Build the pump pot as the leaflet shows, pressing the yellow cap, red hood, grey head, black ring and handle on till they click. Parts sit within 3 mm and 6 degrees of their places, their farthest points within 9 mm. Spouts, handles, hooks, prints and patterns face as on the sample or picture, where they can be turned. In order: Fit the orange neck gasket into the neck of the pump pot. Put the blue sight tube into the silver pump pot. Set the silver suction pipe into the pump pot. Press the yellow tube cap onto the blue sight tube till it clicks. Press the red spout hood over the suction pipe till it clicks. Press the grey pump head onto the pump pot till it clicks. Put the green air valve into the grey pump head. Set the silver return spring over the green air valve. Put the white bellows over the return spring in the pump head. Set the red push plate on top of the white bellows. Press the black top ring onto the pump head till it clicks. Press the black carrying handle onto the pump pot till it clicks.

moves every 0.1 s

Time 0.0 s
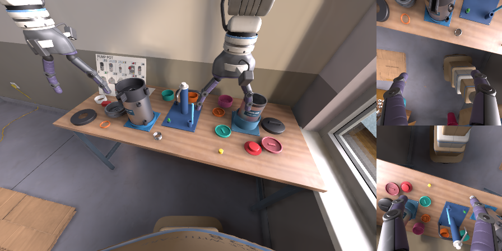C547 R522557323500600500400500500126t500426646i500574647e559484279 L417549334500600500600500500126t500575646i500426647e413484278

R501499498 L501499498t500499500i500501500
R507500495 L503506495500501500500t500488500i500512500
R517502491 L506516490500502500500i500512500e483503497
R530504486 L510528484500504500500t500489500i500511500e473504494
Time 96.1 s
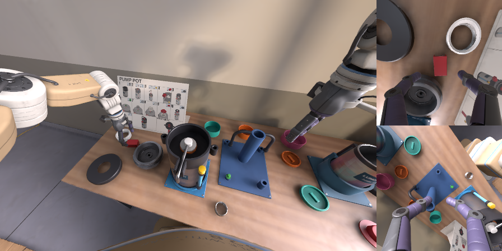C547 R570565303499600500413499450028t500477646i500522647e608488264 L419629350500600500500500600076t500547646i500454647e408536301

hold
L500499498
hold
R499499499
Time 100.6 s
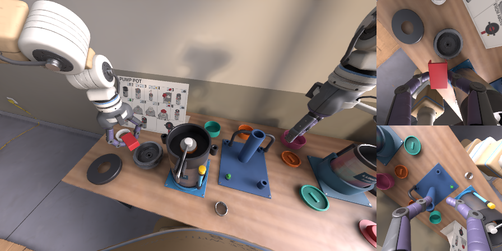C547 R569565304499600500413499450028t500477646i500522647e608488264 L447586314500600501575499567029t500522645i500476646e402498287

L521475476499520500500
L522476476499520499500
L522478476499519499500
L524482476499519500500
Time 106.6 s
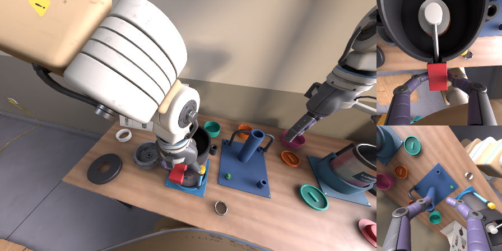C547 R569566304499600500413499450028t500477646i500522647e607488266 L490585287501600503596500473029t500520644i500475645e439492287

L498508500
L498503500
L498501499
L498499499
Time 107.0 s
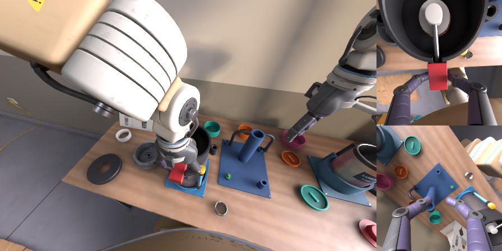C547 R569566304499600500413499450028t500477646i500522647e607488265 L490584287500600502596500473029t500521644i500475645e439491286

L498499499
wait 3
L498498499
L498497499
hold
L499497499
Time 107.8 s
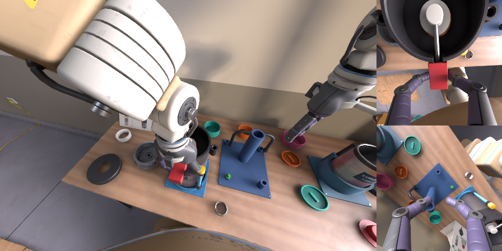C547 R569565304499600500413499450028t500477646i500522647e608488264 L490584287500600502596500473029t500521645i500476646e439491286

hold
hold
L499499499
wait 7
Lt500479491i500532486
Lt500494498i500510498
Lt500501500i500499500
L499499499t500503500i500497500
Lt500504500i500496500
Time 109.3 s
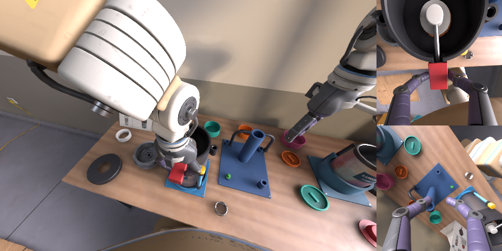C547 R569565304499600500413499450028t500477646i500522647e608488265 L490584287500600502596500473034t500524645i500473646e439491286

hold
Lt500503500
Lt500503500
hold
L499498498t500502501
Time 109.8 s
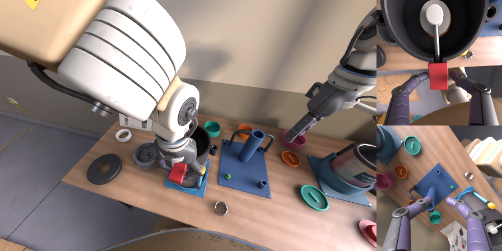C547 R569565304499600500413499450028t500477646i500522647e608488264 L490584287500600502596500473041t500529645i500471646e439491286

L499497498
L499497499
Li500499500
hold
hold
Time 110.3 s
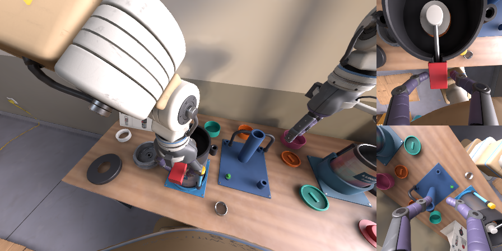C547 R569565304499600500413499450028t500477646i500522647e608488264 L490583287500600502596500473043t500530646i500471646e438491285

L498489494t500507500i500493500
L494478490t500519500i500481500
L481471495501498500500t500530500i500470500
L467471505501496500500t500536499i500463500
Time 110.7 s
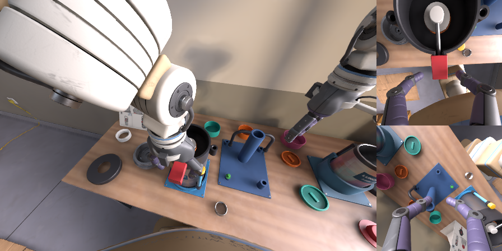C547 R569566304499600500413499450028t500477646i500522647e607488264 L487576285500600503597501474077t500548647i500454647e434487283

L456473515502495499500t500527499i500474500
L452479521502496499500t500514499i500484499
L451490525502496500500t500504500
L452502527501495501500t500501500
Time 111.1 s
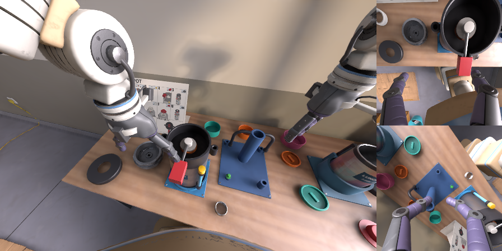C547 R569565304499600500413499450028t500477646i500522647e608488265 L469568293502600506598499480126t500574646i500426646e414485279

L455515528502495501500e467512502
L460526528502495500500e473517506
L466535527503495500500
L471539527503496500500
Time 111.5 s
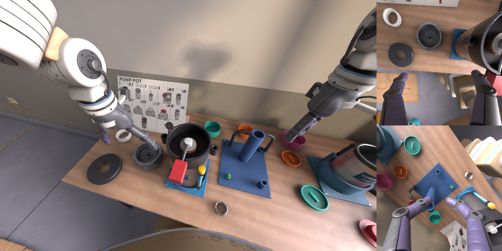C547 R569565304499600500413499450028t500477646i500522647e608488264 L452578305502600508599499487126t500575646i500426646e402492281

L477542527503496500500
L483545529503496500500
L490548530503496501500
L496548531503496501500
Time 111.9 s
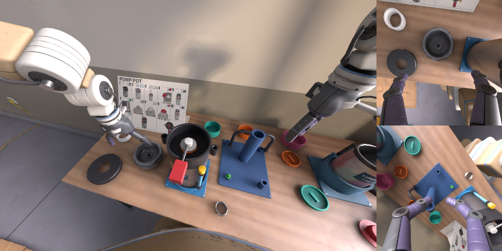C547 R569565304499600500413499450028t500477646i500522647e608488264 L444597317501599510600500493126t500575646i500426646e399504289

L502548531503496500500
L505546529503496499500e517532520
L505544525503497499500e518530517
L505539520503498500500
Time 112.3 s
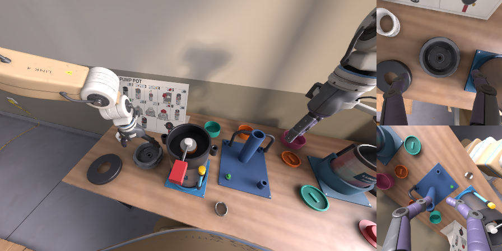C547 R569566304499600500413500450028t500477646i500522647e608488264 L445617329500599512600500499126t500575646i500426646e405517297

L504530513502498500500
L503521507
L501510502
hold
